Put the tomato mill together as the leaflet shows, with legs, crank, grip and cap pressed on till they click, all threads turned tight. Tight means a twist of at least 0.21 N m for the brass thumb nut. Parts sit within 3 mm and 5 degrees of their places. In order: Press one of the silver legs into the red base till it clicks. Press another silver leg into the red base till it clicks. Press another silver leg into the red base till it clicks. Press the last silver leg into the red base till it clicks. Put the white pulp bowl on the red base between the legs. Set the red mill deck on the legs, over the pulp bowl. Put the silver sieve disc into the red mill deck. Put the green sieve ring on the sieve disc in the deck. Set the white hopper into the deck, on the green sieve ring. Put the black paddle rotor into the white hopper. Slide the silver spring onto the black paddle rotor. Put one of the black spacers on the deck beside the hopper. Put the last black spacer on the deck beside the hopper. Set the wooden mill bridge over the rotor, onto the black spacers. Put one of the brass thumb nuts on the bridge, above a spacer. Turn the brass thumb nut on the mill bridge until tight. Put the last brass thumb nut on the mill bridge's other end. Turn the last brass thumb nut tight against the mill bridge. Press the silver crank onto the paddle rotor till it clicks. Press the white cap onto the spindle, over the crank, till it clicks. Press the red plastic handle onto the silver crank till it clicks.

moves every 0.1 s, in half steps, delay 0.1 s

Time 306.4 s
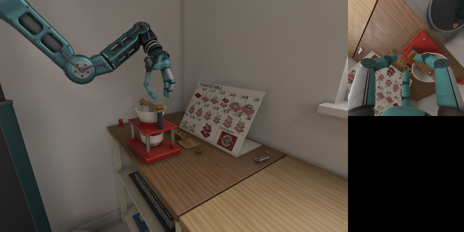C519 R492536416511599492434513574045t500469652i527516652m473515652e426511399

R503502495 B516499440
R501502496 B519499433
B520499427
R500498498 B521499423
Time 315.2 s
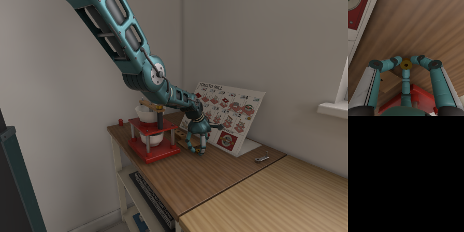C519 R527602428500600500427500432024t500481653i518510653m482510653e481512368

Rt500516491i479488486m521488487
Ri480489488m519489488
Rt500514493
R500496500m518489489
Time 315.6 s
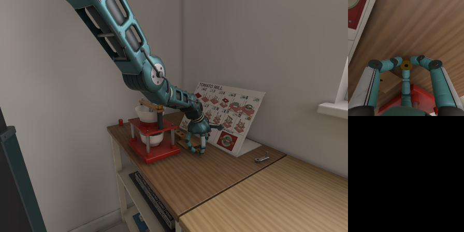C519 R527602428500600500427500432021t500482651i517510652m484509651e481512368

R500486500
R500474500
R500454500
R498436502
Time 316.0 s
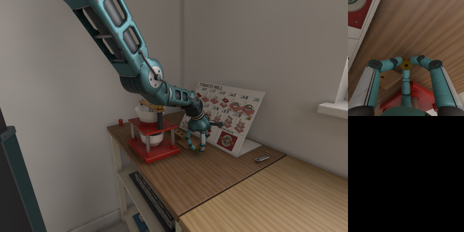C519 R527597428500600500427500432021t500482651i517510652m484509651e479515365

R489426512500498500500
R481426523498496500500
R469428539498494500500
R459428552500492500500
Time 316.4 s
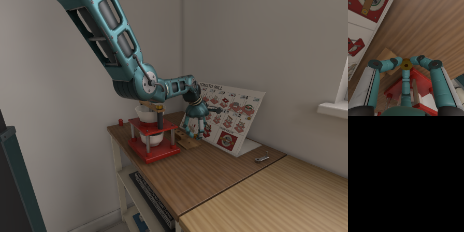C519 R523581433500600500428500430021t500482651i517510652m484509651e476516365

R452428559500490500500
R448430562500490502500
R446430562500490502500
R443432556500490500500
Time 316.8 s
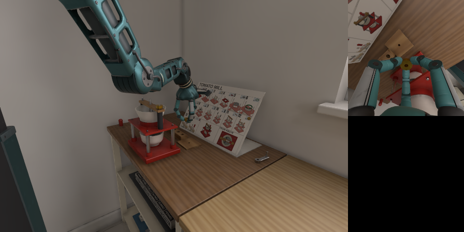C519 R512566446500600500434500425021t500482651i517510652m484509651e473513372

R438436551500490500500
R434438548500490500500
R429444538500488500500
R422448531500488502500
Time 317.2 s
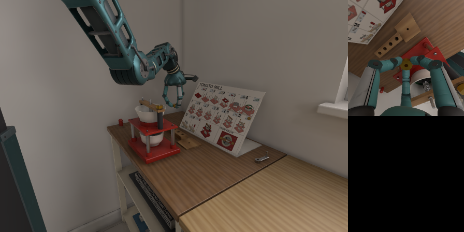C519 R498553456501600500440501420021t500482651i517510652m484509651e469509380

R414454522498488502500
R409458515498488500500
R402464506500488500500
R399468502500488500500
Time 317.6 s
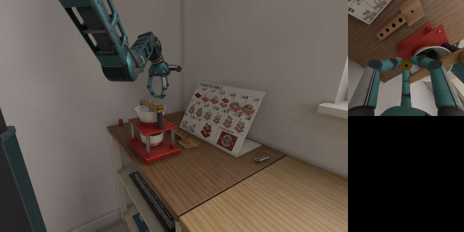C519 R482545459500600500446500416021t500482651i517510652m484509651e463507382

R405472499500488500500
R417476499500488502500
R445492498
R471506498
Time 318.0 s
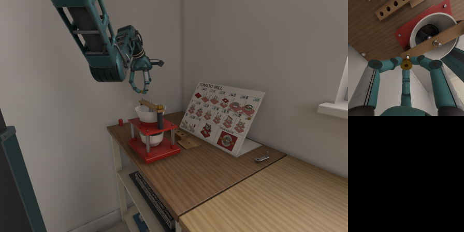C519 R461539460500600500454500411021t500482651i517510652m484509651e453508383

R492508499498498500500
R498504500
hold
hold
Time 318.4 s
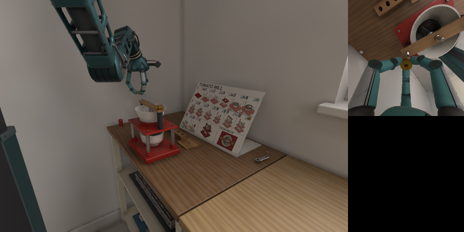C519 R460541459500600499455500411021t500482651i517510652m484509651e453508383

hold
R508502497
R514506496502500500500
R516512496
R514516498
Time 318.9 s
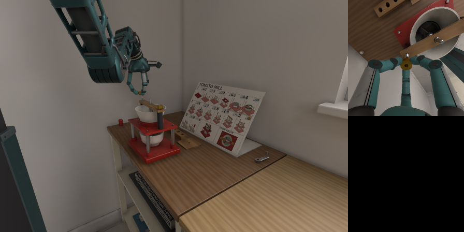C519 R462542459500600500455500411021t500482651i517510652m484509651e453508382

R508516499
R502518500
R498518500i481488488m518490490
R500518500
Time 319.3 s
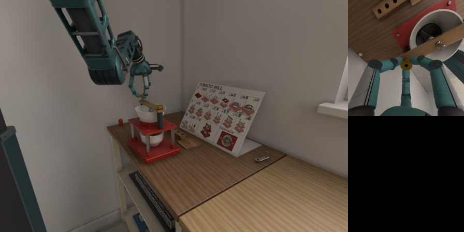C519 R463546459500600500455500411021t500482651i517510652m484509651e454510380

R500512500
Ri481487488
hold
hold
R500502502500536500500t500522487i471482478m528484481
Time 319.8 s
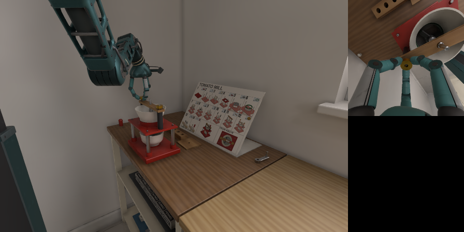C519 R463547459500600500455500411021t500482651i517510651m484509651e454510380

R502502500500570500500t500530480i462477466m536479469
R502500500500584500500t500531479i462477465m537479468
R500500500500586500500i461477465
R500500500500586500500i461476464m537479468
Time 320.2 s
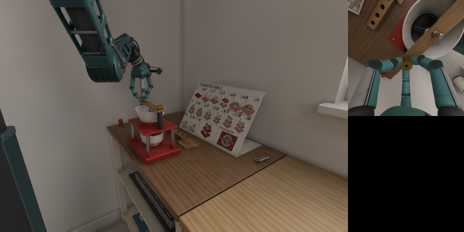C519 R463547459500600500423500436019t500483650i516510651m484509650e451507384

R500500500500586500500i461476464
R500500500500586500500i461476464
R500500500500584500500i461476464
R500500500500584500500
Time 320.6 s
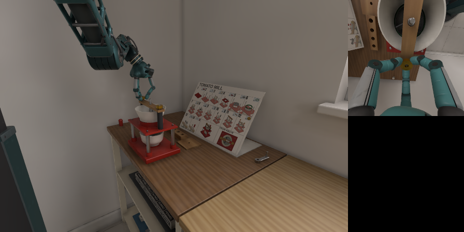C519 R463547459500600500400500501019t500483650i516510651m485509650e449495395

R500500500500580500500t500524486i468481475m530483478
R500500500500550500500t500509496i488492494m511494494
R500500500500520500500t500499500i500500501m500500501
Rt500499500i501500500m499500500
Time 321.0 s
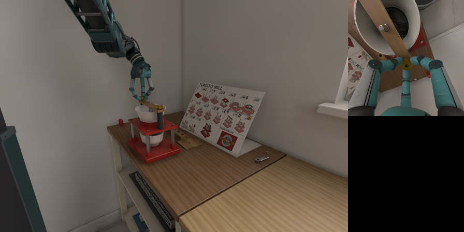C519 R463547459500600500411500546021t500482651i517510651m484509651e450486401

R500500500t500499500i501501500m499501500
Rt500499499i501501499m499501499
Rt500494500i505503500m495503500
Rt500491501i507504500m493504501
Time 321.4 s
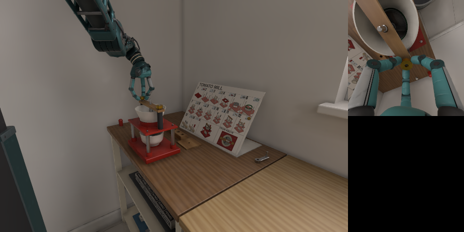C519 R463547459500600500411500546028t500479651i520512652m481511651e450486401

hold
Rt500496501i503502501
R500500500500492500500
R498500500500450500500
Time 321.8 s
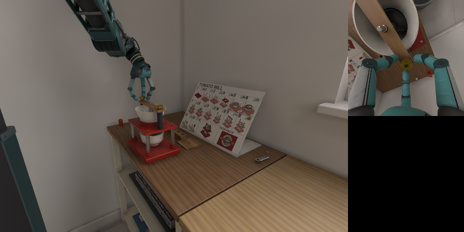C519 R463547459500600500410500544041t500471652i526515652m475514652e450487401

R496502501500408502500
R497502496500386500500
R501500496502382500500
R501500496502382500500
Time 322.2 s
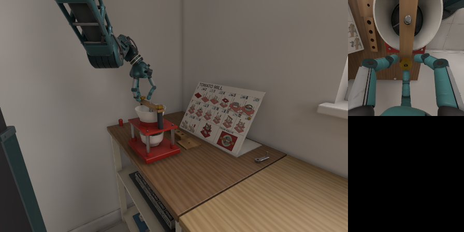C519 R463548459499600500404499470041t500471652i526515653m475514652e450502389

R504500497502380500500
R502500500500380498500
R502500500500390498500t500502501i497498500m502499501
R502498500502430500500t500507501i492496500m507496501
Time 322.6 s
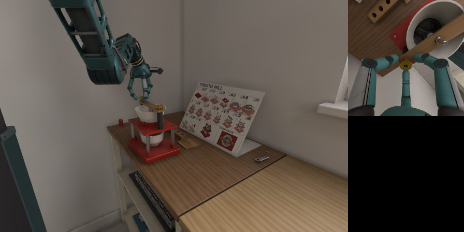C519 R463547458500600500460500409041t500472652i525515653m475514652e454510380

Rt500503500i498499499m502499500
Rt500511496i486492494m514492494
Rt500503500i498499500m503498500
Rt500503501i498499501m503498501
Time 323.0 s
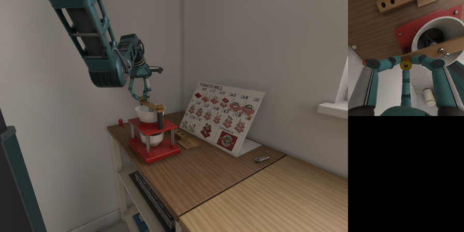C519 R463547458500600501470500404024t500480651i517510650m483510651e455511379

R500500500500500500500t500505498i493496497m508495496
Rt500519489i476486484m525486483
R500502500500508500500t500522487i472484480m528484479
R500500500498550500500
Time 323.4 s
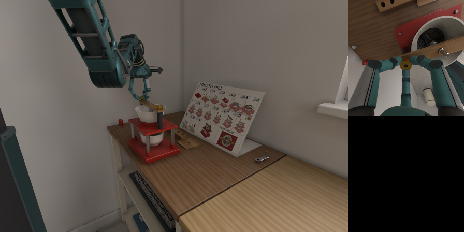C519 R463548458500600500470500405021t500481651i516509650m484509651e455511379

R500498500498594500500t500522487i473484481m528484480
R500500502500616500500t500523486i472484480m529484479
R500498502500622500500t500527483i469482475m532482474
R500498502500622500500t500529481i465480471m535480470
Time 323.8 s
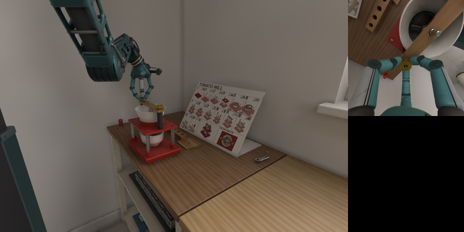C519 R463548458499600500417499444020t500481651i516509650m485509651e452507383

R500498502500622498500t500531479i464479468m537479467
R500498502500622500500
R500498502500612500500t500524485i471483478m529483477
R502498500500570500500t500509496i489494494m511494494
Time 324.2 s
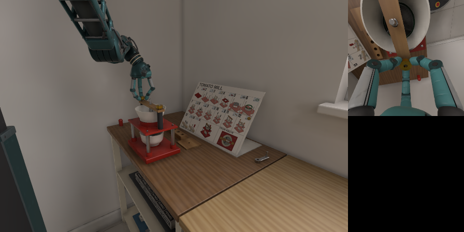C519 R463548459500600500407500538019t500481650i515509650m485509650e450489399

R502498500500526500500t500499500i500500501m499500500
Rt500499500i501500500
R500498500500490500500t500499500i501501500m499501500
R500500500500450500500t500498499i501501499m499501499
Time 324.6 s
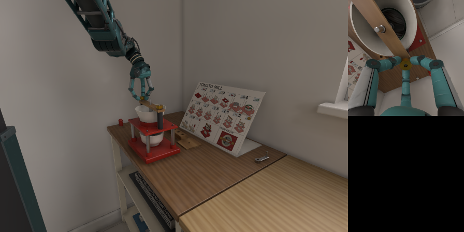C519 R463547459500600500411500546025t500479651i518510651m483510651e450487401

R500500500500408500500t500495500i504502500m495503500
R500502498500384500500t500493501i506503501m493504501
R499500496500380500500t500493501i507504501
R501500496500378500500t500497501i504502501m496502501
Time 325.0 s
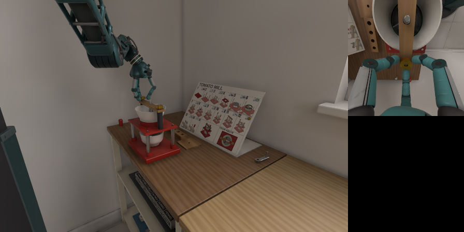C519 R463548459499600500401499483036t500473651i522513651m478513651e449498392

R504500497502378500500t500501501i499499501m501500501
R504500497502378500500t500508501i492496501m506496501
R502500498502388498500t500508500i494496500m506497500
R502500500502430498500t500509497i488493495m512493495
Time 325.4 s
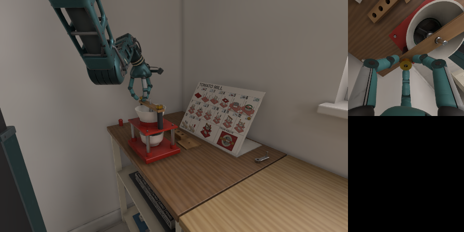C519 R463547458500600500460500409029t500477652i520511653m480511653e454510379

R500500500500474500500t500502500i498499500m502499500
R500500500t500503499i496498498m504498498
R500500500500510500500t500516493i479488488m520488489
R500500500500550500500t500528483i465480472m534480473
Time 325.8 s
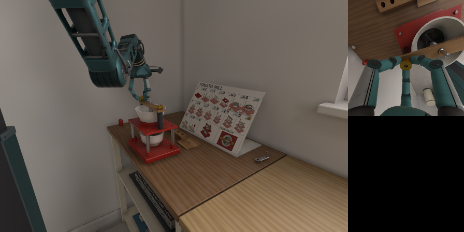C519 R463548458500600500468500405022t500481651i517510651m484510651e455511379

R498500500498594500500t500524487i470483478m529483479
R498498502500616500500t500524486m529483478
R498498502500620500500t500527484i467481474m532481474
R498498502500622500500t500530481i464479470m536479470
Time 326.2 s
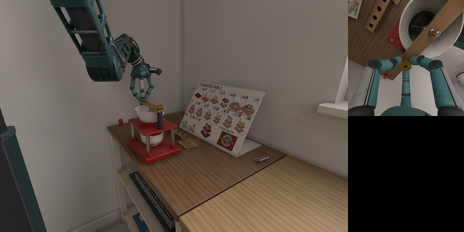C519 R463548458499600500411499454020t500481651i516509651m484509651e451505386

R498498502500622500500t500532479i462478466m538478466
R501498504500622500500
R500498502498614500500t500526485i469482477m530483477
R502496502498572498500t500509496i488493494m511494494
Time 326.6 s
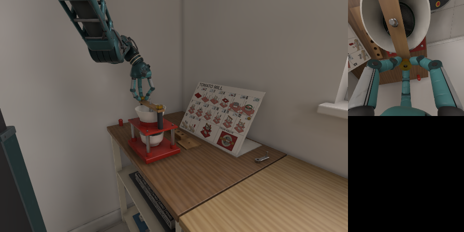C519 R463548459500600501407499537019t500481651i515509651m485509650e450490399

Rt500499500i501500500m499500500
Rt500499500m499501500
R502498500500492502500t500499500i501500500m499501500
R500500500500450502500t500499499i501500499m498501499
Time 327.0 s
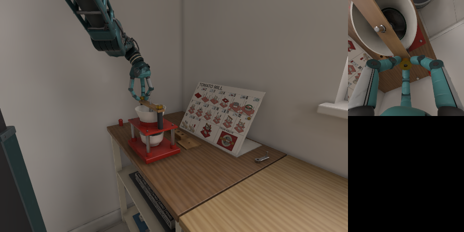C519 R463547459500600500412500547025t500478652i518511652m483510651e450486401

R500502500500406502500t500495500i505503500m494503500
R499502496500384500500t500492500i506504500m493504501
R499500496500380498500t500493501i506504501m494504502
R501500496500380498500t500497501i503502501
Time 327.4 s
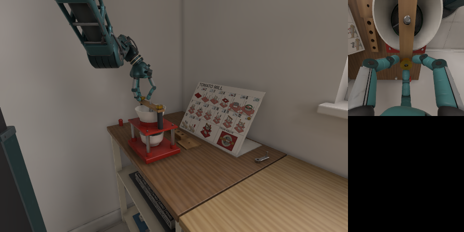C519 R463548459499600500404500472039t500471652i524514652m477513652e450502389

R502500498500378500500t500502501i498499501m501500501
R502500498500380500500t500508500i493496500m504498500
R504500499502388500500t500511500i491495500
R502500500502430500500t500505500i495497500m504497500
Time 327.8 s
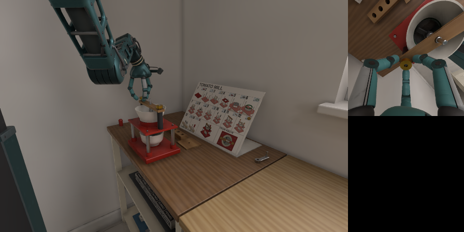C519 R463548458500600500451500413033t500475652i521512653m478513652e453509381

R502500500500474500500t500504500i496498500m504498500
Rt500501500i499499500m504498500
R500500500500510500500t500506498i492495496m507496497
R498500498500550500500t500515493i480489489m517490490
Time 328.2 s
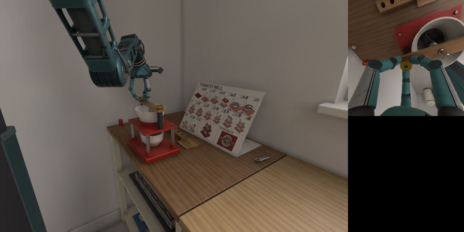C519 R463548459500600500470500405025t500480653i518510653m482510653e455511379

R498500498500592500500t500521489i474485483m524486484
R498498500500616500500t500519490i476486485m522487486
R498498500500624500500t500519490i476486484m523486485
R496498503500624500500t500520489i475485482m525486483
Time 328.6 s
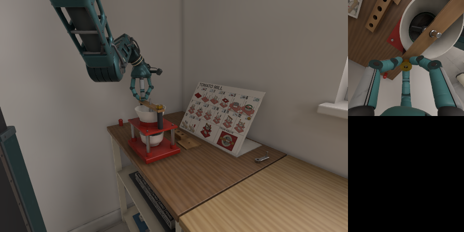C519 R463548458499600500412499453020t500482652i515509652m483510652e451505386

R497498505500624500500
R499498504500622498500i475485483m524486484
R501496504498614498500m525486484
R501496504498574498500i474485482m525485483
